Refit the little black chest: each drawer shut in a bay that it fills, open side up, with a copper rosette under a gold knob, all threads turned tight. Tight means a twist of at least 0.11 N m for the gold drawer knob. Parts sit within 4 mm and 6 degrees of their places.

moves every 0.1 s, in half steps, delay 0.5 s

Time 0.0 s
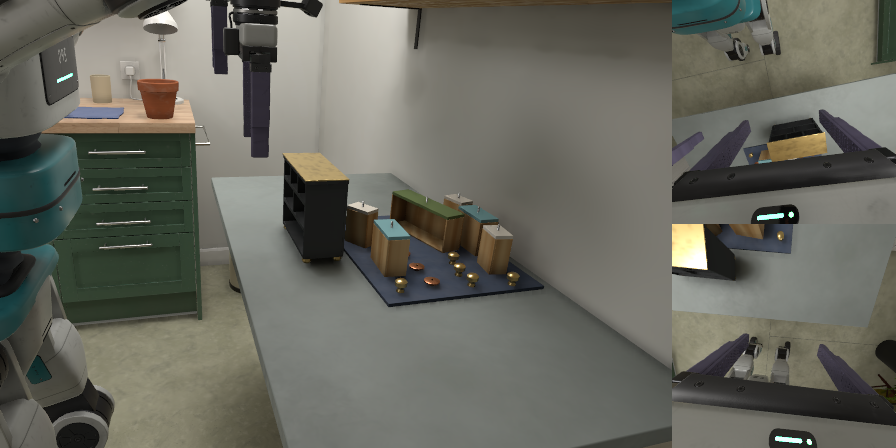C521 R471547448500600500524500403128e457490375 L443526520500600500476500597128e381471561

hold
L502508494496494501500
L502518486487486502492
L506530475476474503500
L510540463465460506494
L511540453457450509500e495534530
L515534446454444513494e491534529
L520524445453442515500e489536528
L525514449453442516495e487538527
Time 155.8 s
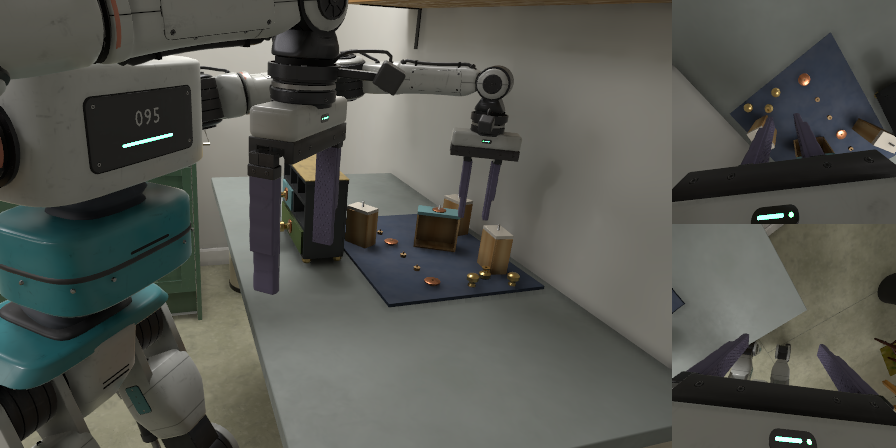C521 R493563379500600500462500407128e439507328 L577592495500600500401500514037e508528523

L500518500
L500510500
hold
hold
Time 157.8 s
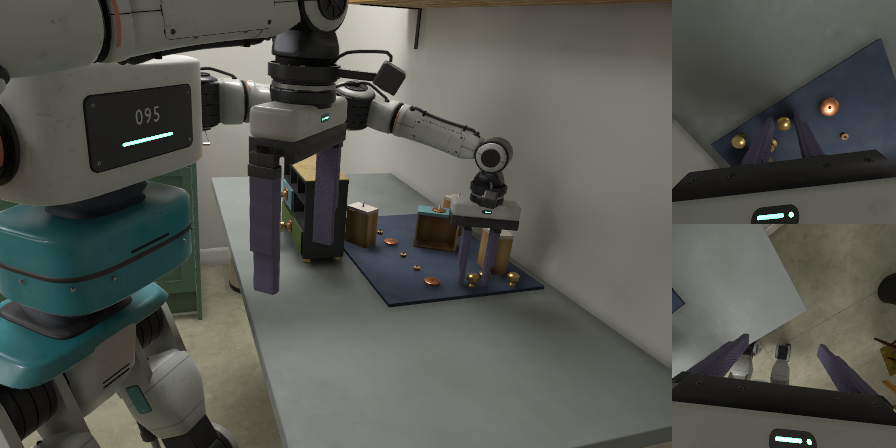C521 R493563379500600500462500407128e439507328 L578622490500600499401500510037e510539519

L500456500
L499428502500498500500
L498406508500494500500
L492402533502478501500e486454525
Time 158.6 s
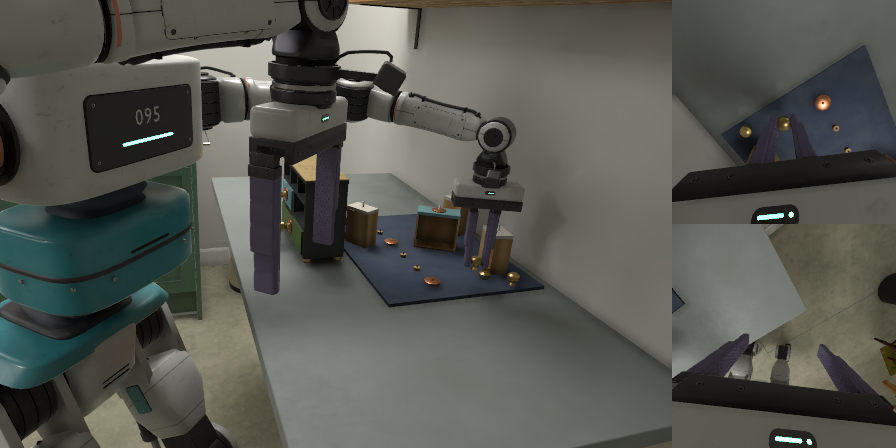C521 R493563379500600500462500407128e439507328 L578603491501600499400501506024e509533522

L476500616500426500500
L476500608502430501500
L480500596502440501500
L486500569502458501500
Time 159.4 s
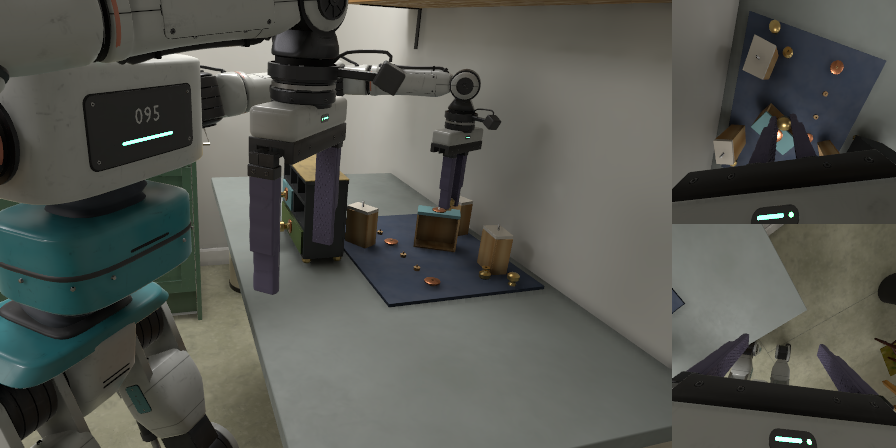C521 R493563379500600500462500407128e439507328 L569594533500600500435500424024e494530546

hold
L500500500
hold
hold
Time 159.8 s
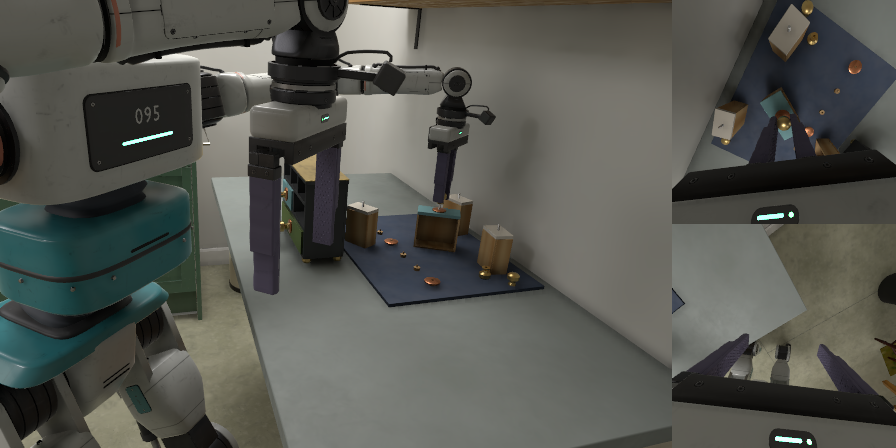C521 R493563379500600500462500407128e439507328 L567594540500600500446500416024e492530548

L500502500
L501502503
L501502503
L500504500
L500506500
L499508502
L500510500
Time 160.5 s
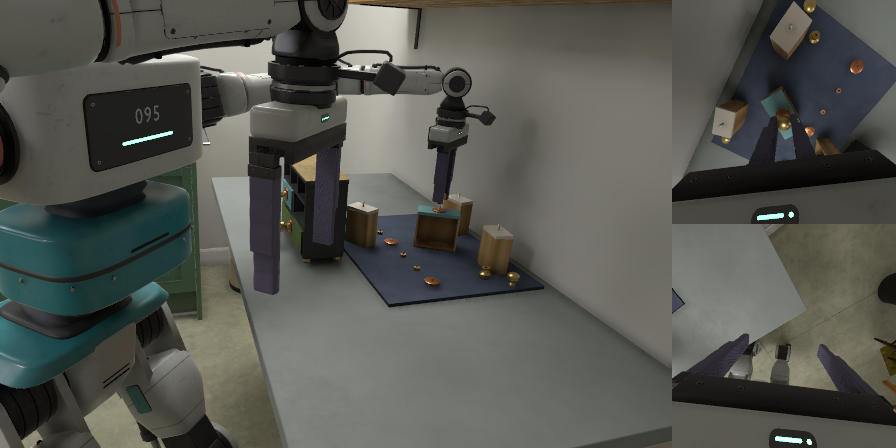C521 R493563379500600500462500407128e439507328 L567594540500600500447500415024e492531547

L500512500
L500512500
L500510500
L500510500
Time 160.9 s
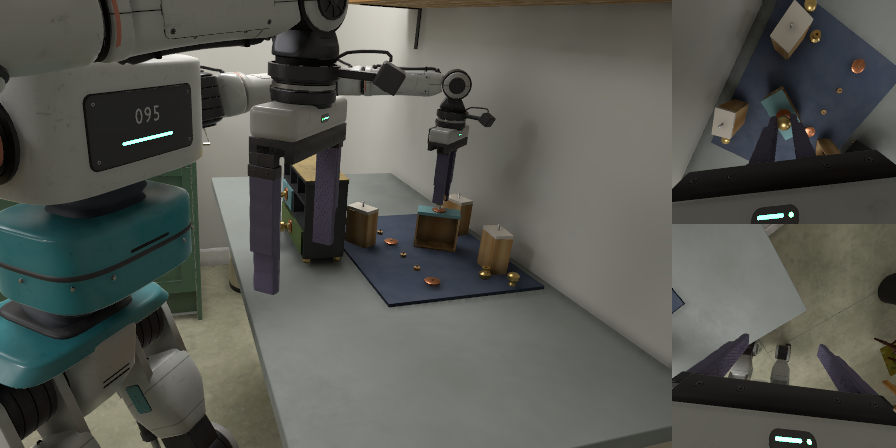C521 R493563379500600500462500407128e439507328 L567596540500600500447500415024e492531548

Le498494499
hold
L502502501
hold
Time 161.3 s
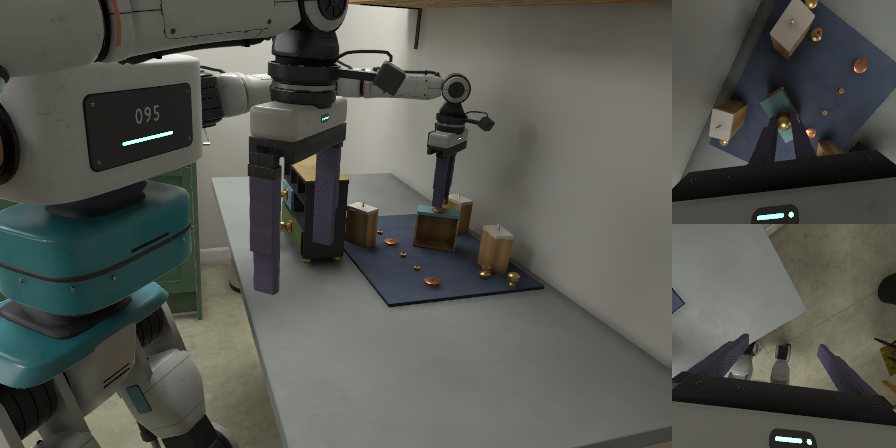C521 R493563379500600500462500407128e439506328 L567597540500600500447500415024e492532548

L500502500
hold
hold
hold
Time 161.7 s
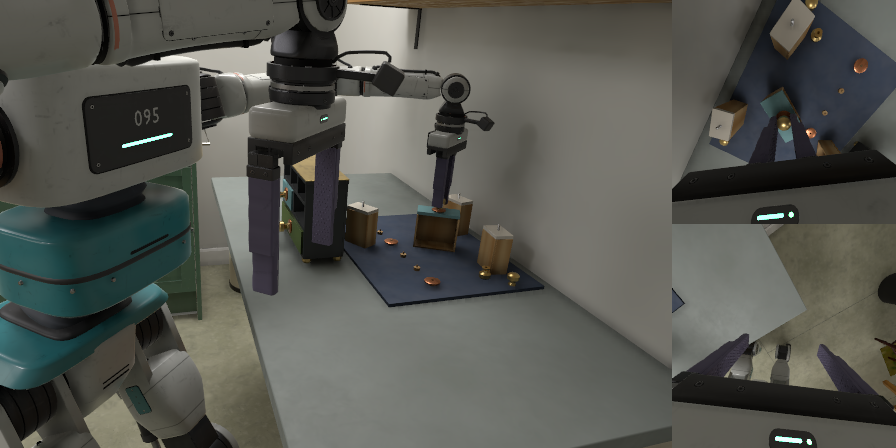C521 R493563379500600500462500407128e439507328 L567597540500600500447500415024e492531547

L500506500
L500510500500508500500
L500510500500548500500
L500510500499592502500
L500510500499610502500
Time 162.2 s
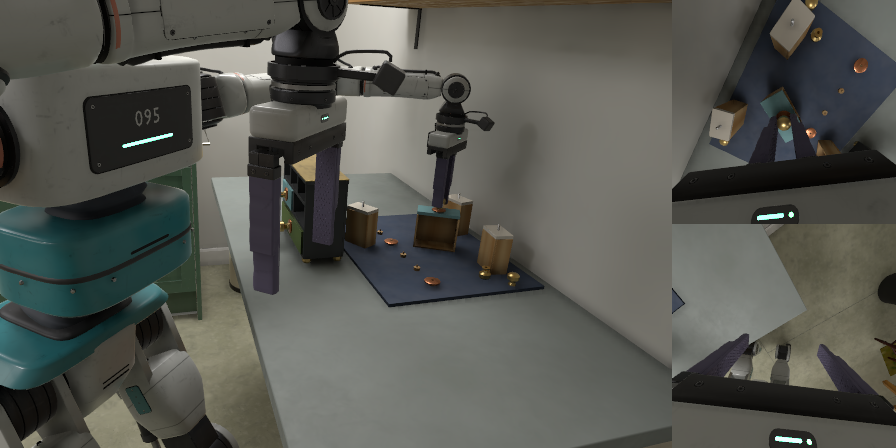C521 R493563379500600500462500407128e439507328 L567597540500600500447500415024e492531547

L500510500500614500500
L500510500500614500500
L500510500500614500500
L500510500500616500500
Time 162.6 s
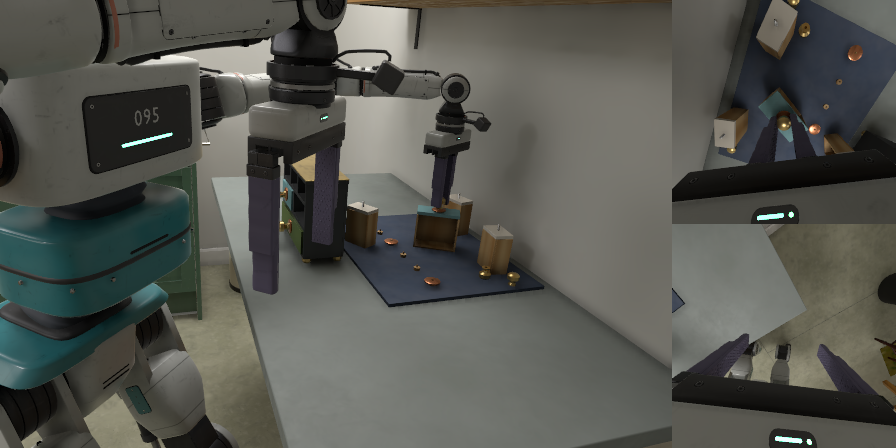C521 R493563379500600500462500407128e439507328 L567597540500600500414500449024e493531547

L500510500500616500500e502500501
L500510500500614500500e497496501
L500510500500614500500
L500510500500616500500
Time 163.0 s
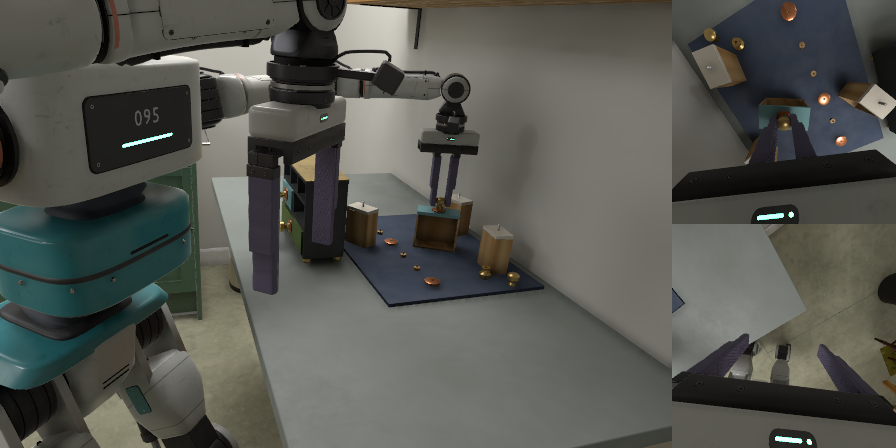C521 R493563379500600500462500407128e439507328 L567597540501600500405501533024e492532548

L500510500500616500500
L500510500500614500500
L500510500500614500500e500498500
L500510500500614500500
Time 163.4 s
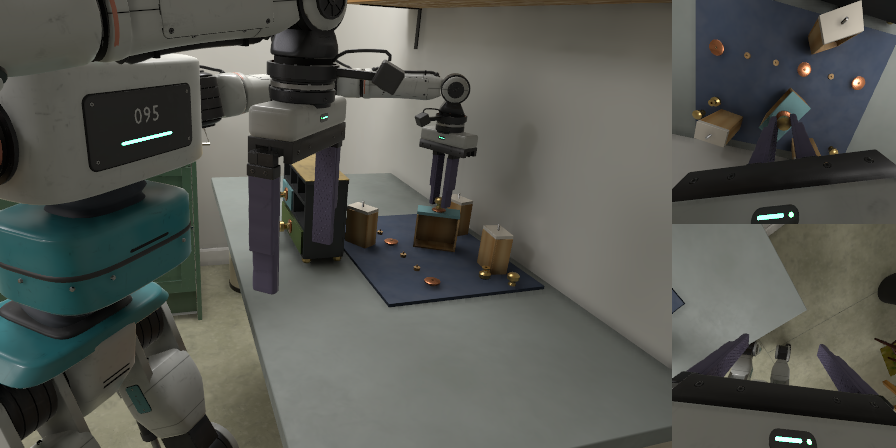C521 R493563379500600500462500407128e439507328 L567597540500600500454501589024e492532548

L500510500500614500500
L500510500502616501500
L500510500500616500500
L500510500500614500500e500500500
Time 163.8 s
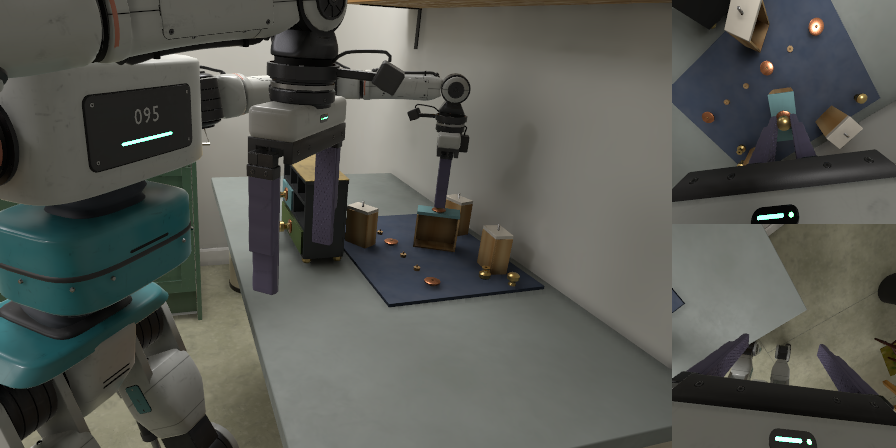C521 R493563379500600500462500407128e439506328 L567597540500600499539500592024e492532548

L500510500501614498500e497496503
L500510500501616498500
L500510500500616500500
L500510500500614500500
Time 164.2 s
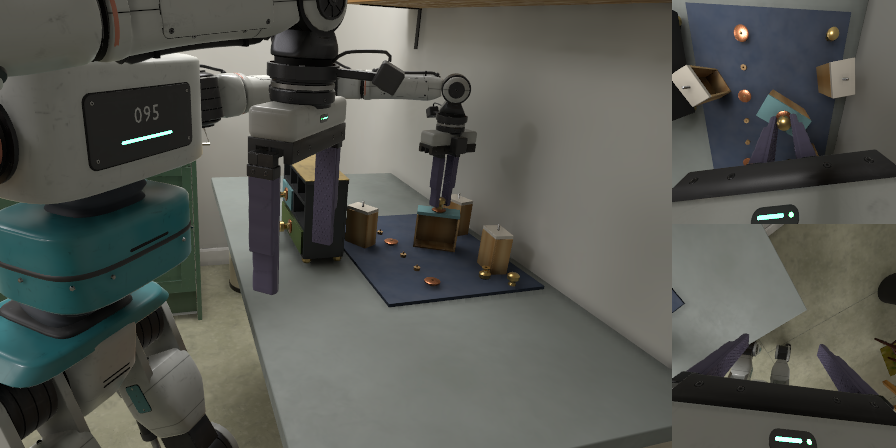C521 R493563379500600500462500407128e439506328 L567597540500600499598500518024e493533547

L500510500500612500500
L500510500500598500500
L500510500500578500500e502500501
L500510500500552500500e502498501
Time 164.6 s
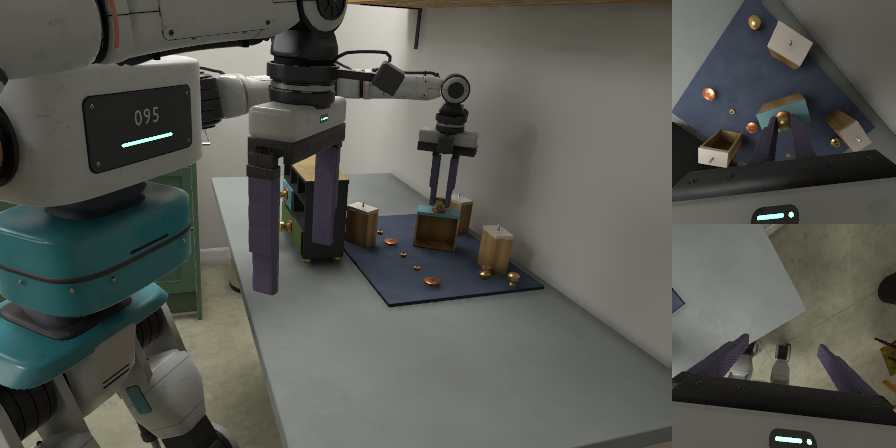C521 R493563379500600500462500407128e439507328 L567597540500600500583500445024e492533548

L500510500500530500510e497498501
L500510500500514500500
hold
hold
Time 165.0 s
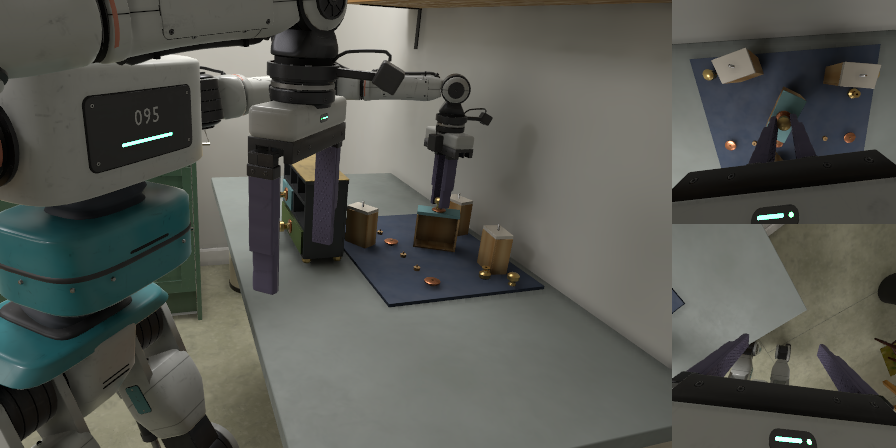C521 R493563379500600500462500407128e439506328 L567597540500600500525500403024e493533548

hold
hold
L500498500500494500500
L500500500500452500500
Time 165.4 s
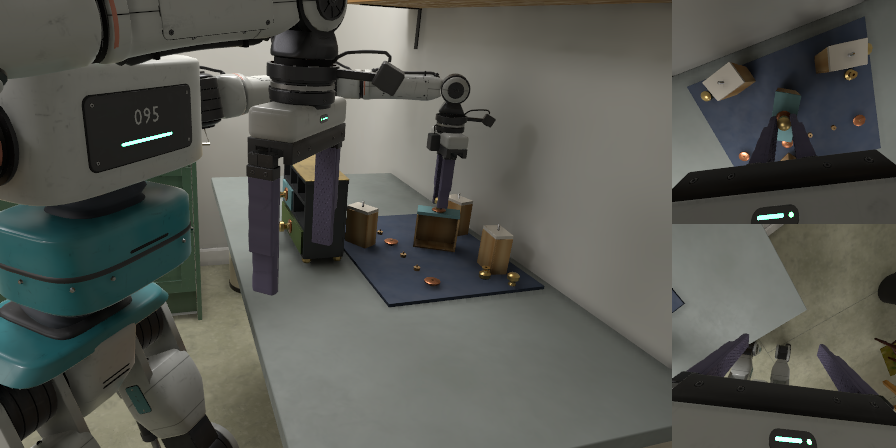C521 R493563379500600500462500407128e439507328 L567598540500600500512500401031e492533548

L500500500500408500500
L500500500500390500500
L500498500500386500500
L500498500499386502500e503494497
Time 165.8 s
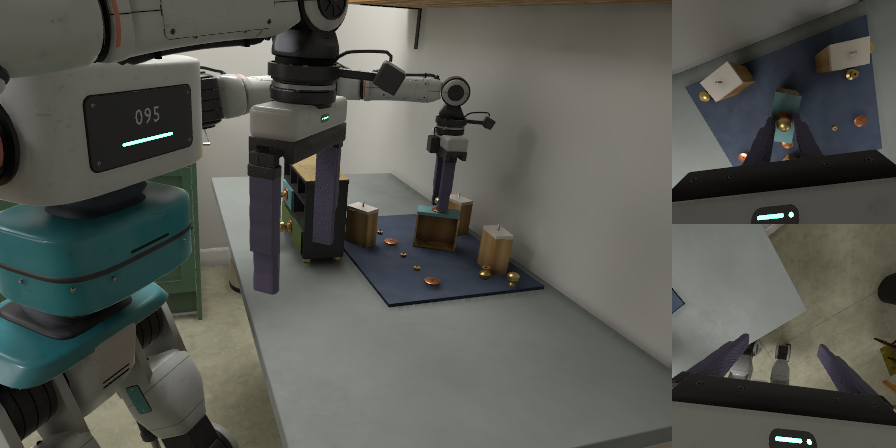C521 R493563379500600500462500407128e439507328 L567599540500600500519500402034e492533548

L500500500499386502500
L501500498500386500500
L500500500500386500500
L499500502500386500500e497496501
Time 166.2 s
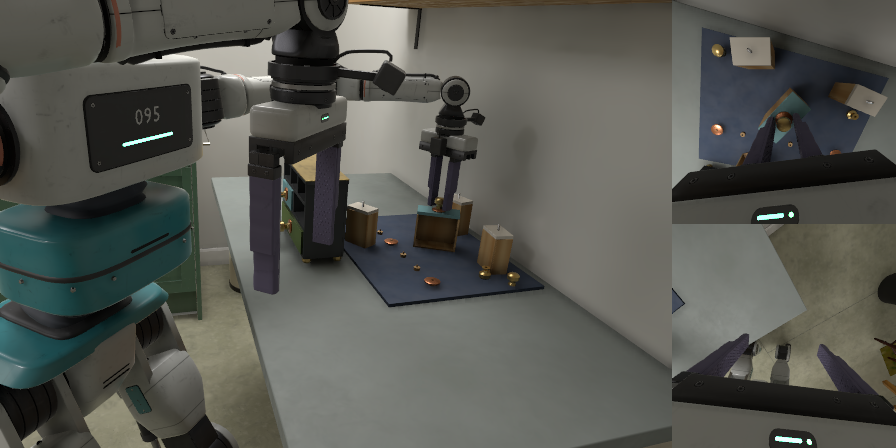C521 R493563379500600500462500407128e439507328 L567598540500600500580500440034e492534548

L500500500500386500500
L500498500499386502500
L500498500499386502500
L500500500500386500500
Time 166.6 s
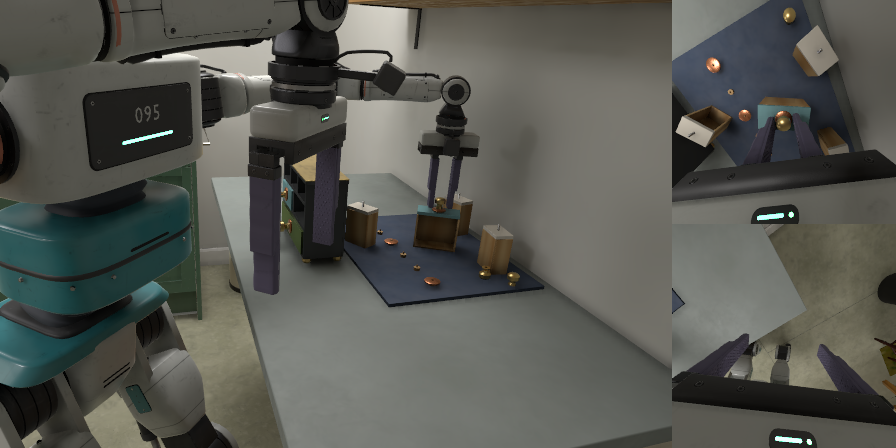C521 R493563379500600500462500407128e439506328 L567598540500600500597500523034e492533548

L500500500500386500500e500494500
L500500500499386502500
L501498498500386500500
L500500500500386500500
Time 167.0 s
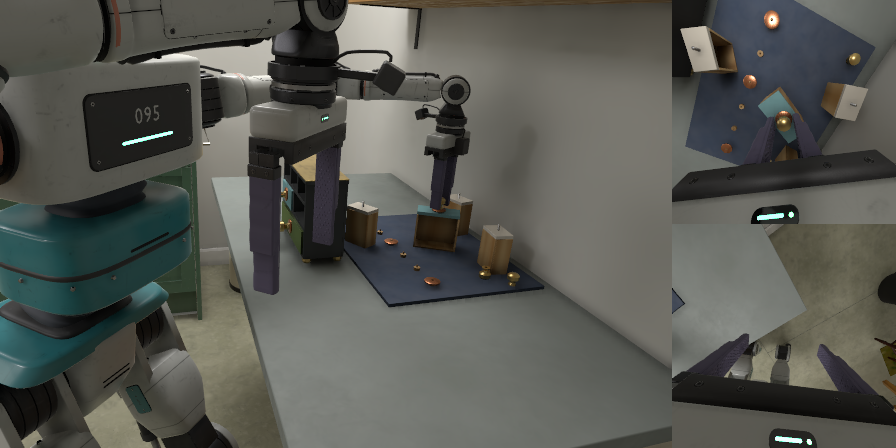C521 R493563379500600500462500407128e439506328 L567598540500600500534500594034e493533548

L499500502500386500500
L500498500500386500500e498494499
L500498500500388500500
L501498498498388499500
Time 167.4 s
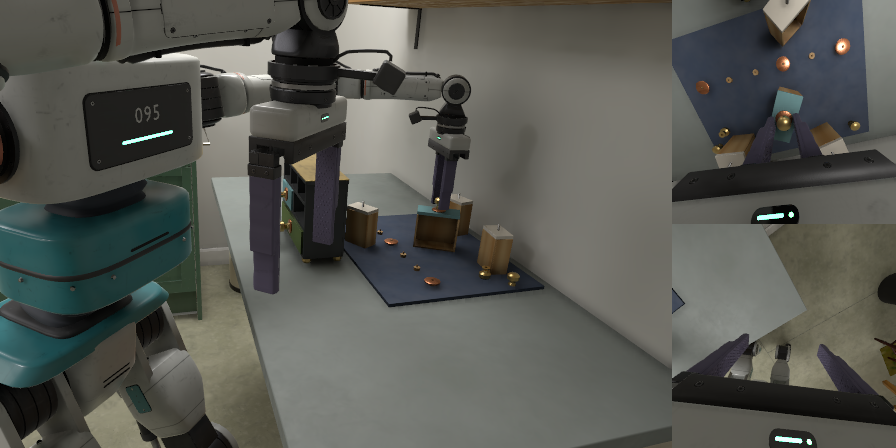C521 R493563379500600500462500407128e439506328 L567598540500600500459500591034e493532548

L500500500498386499500
L499500502499386502500
L500500500499386502500e499492497
L501500498500386500500
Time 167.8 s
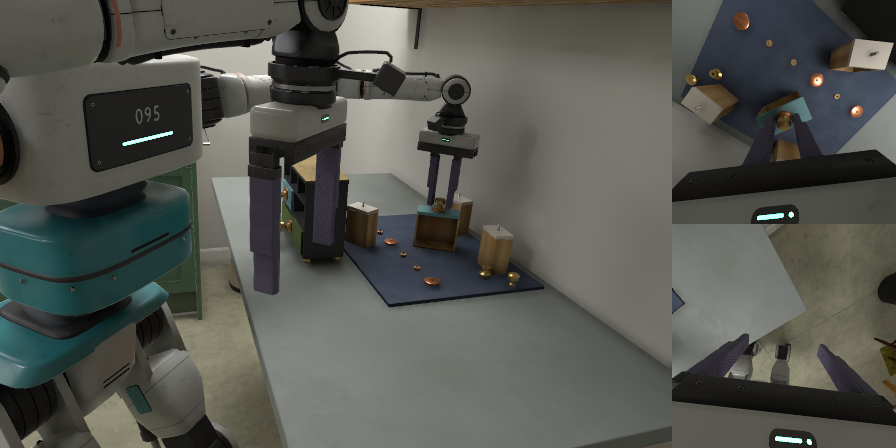C521 R493563379500600500462500407128e439507328 L567598540500600500404500527034e492532548

L500498500500394500478
L499500502500434500500
L499500502
hold
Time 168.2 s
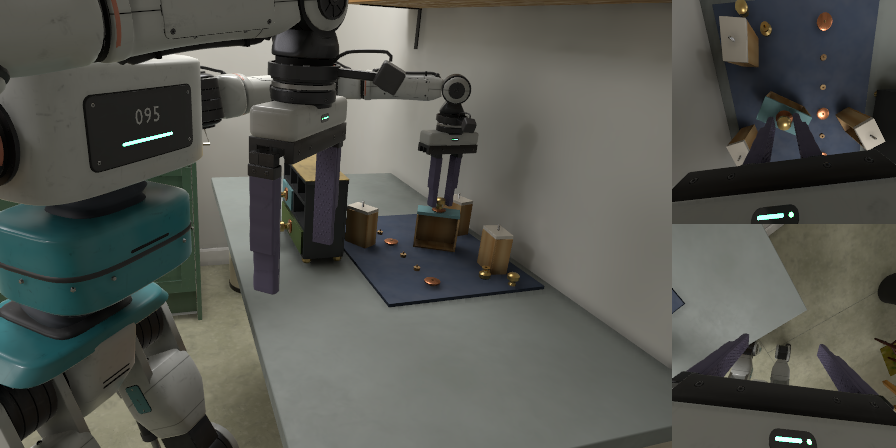C521 R493563379500600500462500407128e439507328 L567598540500600500418499443034e493532547

L500500500500500500500
hold
hold
L500504500
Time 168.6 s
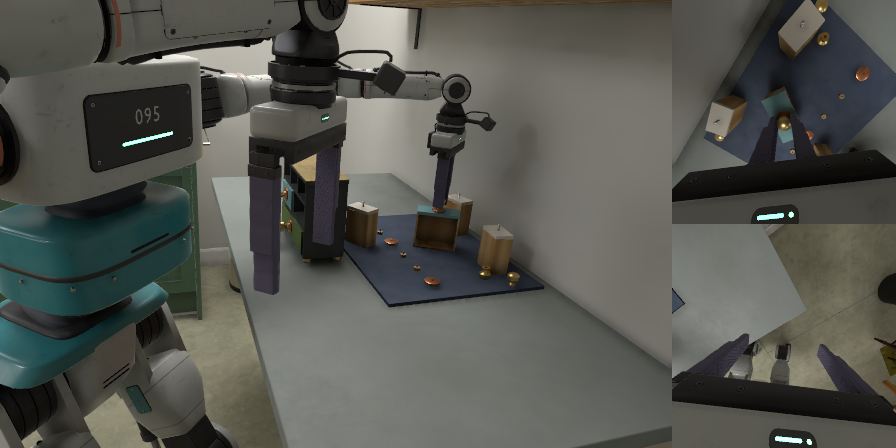C521 R493563379500600500462500407128e439507328 L567597540500600500456500410023e493532548

L500506500500508500500
L500508500500546500500
L500508500500586500500
L500508500500604500500
L500508500500608500500e497498501
L500508500500608500500e497496501
L500508500500608500500
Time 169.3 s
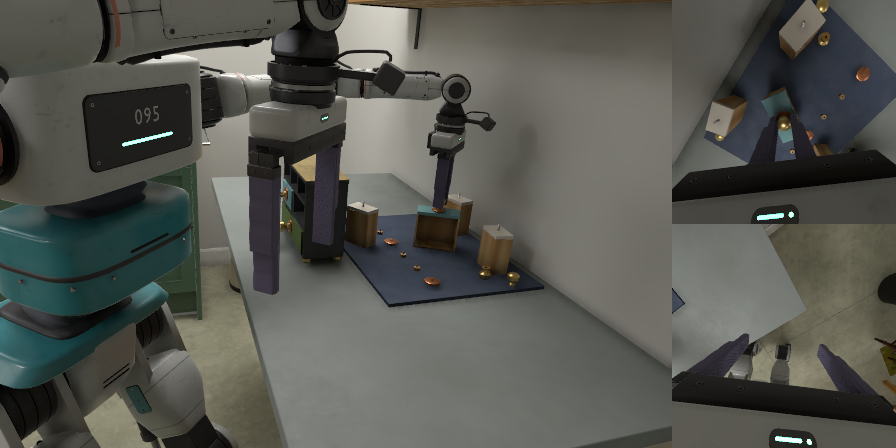C521 R493563379500600500462500407128e439507328 L567597540500600500450500414023e493532547

L500508500500608500500
L500508500500608500500
L500508500500608500500
L500508500500610500500e500498500
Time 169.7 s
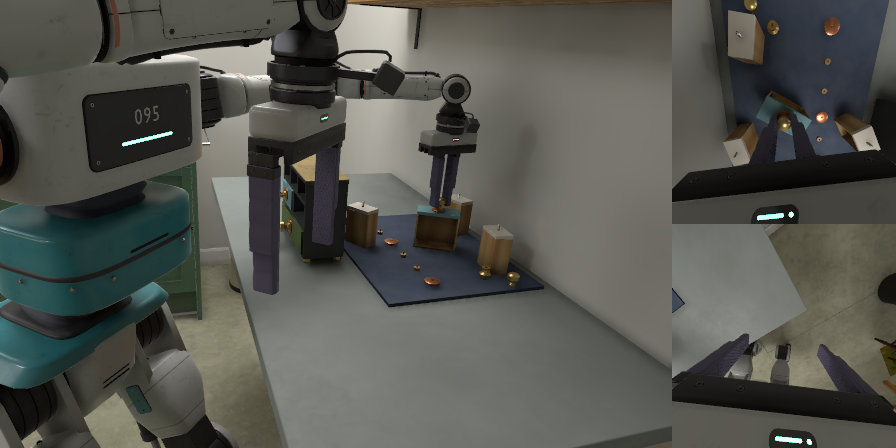C521 R493563379500600500462500407128e439506328 L567597540500600500403500474023e493532548

L502508501500610500500e498496499
L502508501500608500500e500502500
L502508501500608500500e500504500
L502508501500608500500e500500500
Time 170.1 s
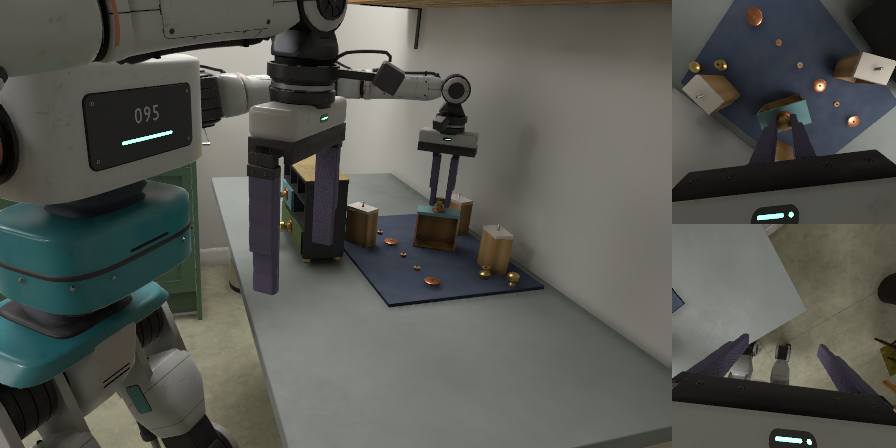C521 R493563379500600500462500407128e439506328 L567597540500600500421500561023e493533548

L503508499500608500500e496502501
L501508498498608499500e495500503
L501508498498608499500
L501508498500608500500
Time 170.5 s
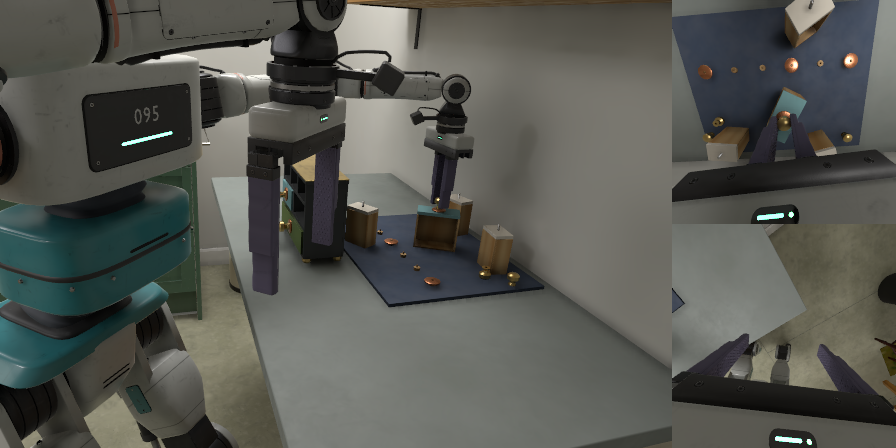C521 R493563379500600500462500407128e439506328 L567597540500600500481500598023e493532547

L501508498500610500500
L501508498500610500500
L500508500500608500500
L500508500500608500500e502500501
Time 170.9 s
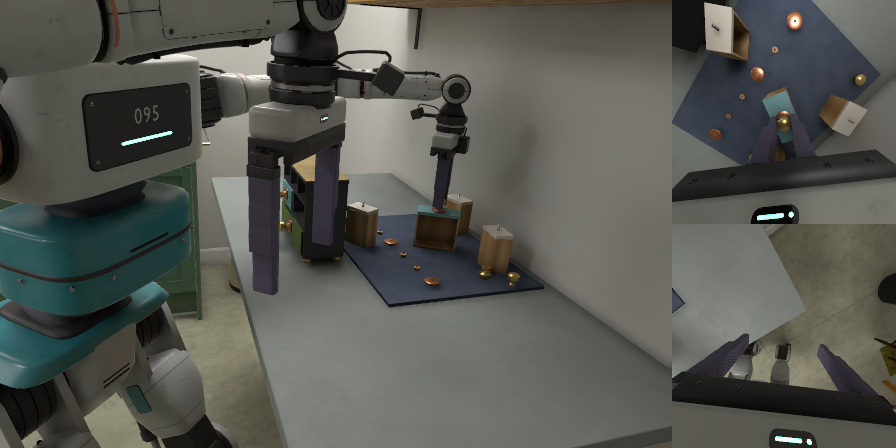C521 R493563379500600500462500407128e439507328 L567598540500600500559500581023e493532548

L500508500498608499500e502494501
L500508500498608499500
L500508500500608500500
L500508500500606500500
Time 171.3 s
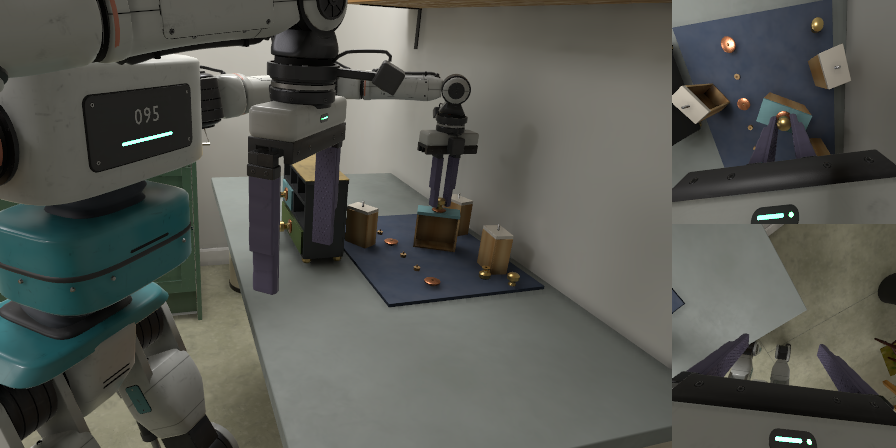C521 R493563379500600500462500407128e439507328 L567598540500600500599500511023e493533548

L500508500500594500500
L500508500500578500500
L500508500500554500500
L500508500500530500511
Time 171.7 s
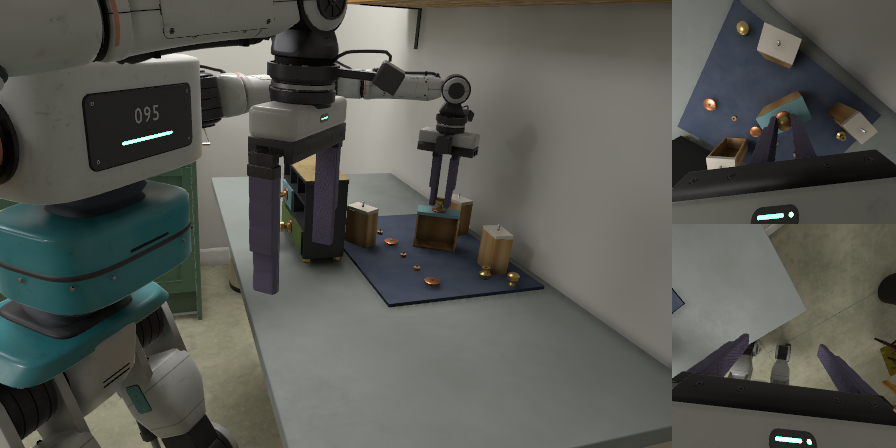C521 R493563379500600500462500407128e439506328 L567598540500600500576500435023e493533547

L500508500500514500500
hold
hold
L500500500498492499500
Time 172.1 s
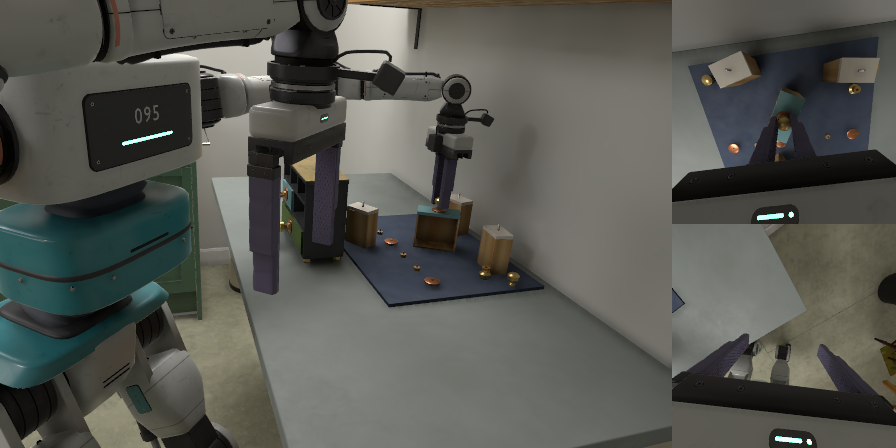C521 R493563379500600500462500407128e439506328 L567598540500600500521500402023e493533547

L500498500500452500500
L500500500500408500500e500494500
L501500498500390500500
L500498500500386500500
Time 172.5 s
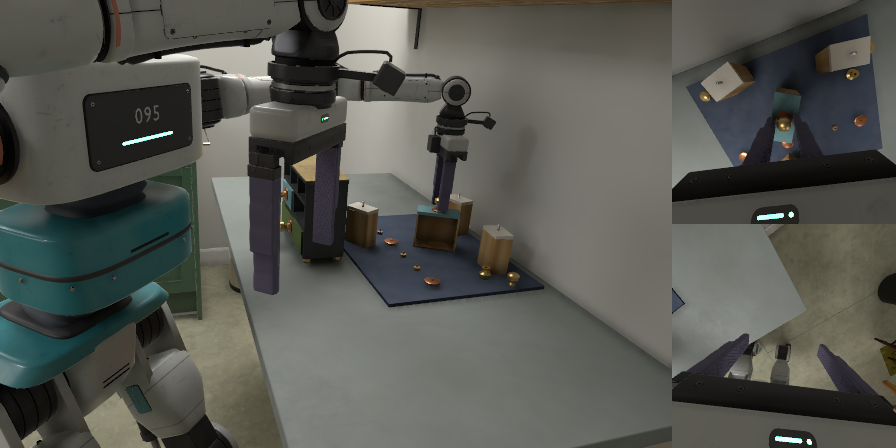C521 R493563379500600500462500407128e439507328 L567599540500600500512500401034e493534548

L500500500500386500500
L500500500500386500500e500496500
L500500500499386502500
L500498500499386502500
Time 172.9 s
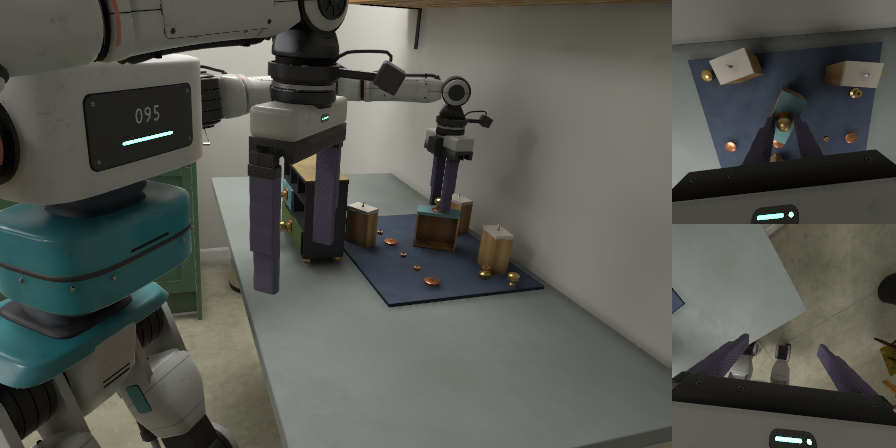C521 R493563379500600500462500407128e439507328 L567599540500600500565500424034e493533548

L498500499500386500500
L500500500500386500500e497494501
L500498500500386500500
L500498500499386502500
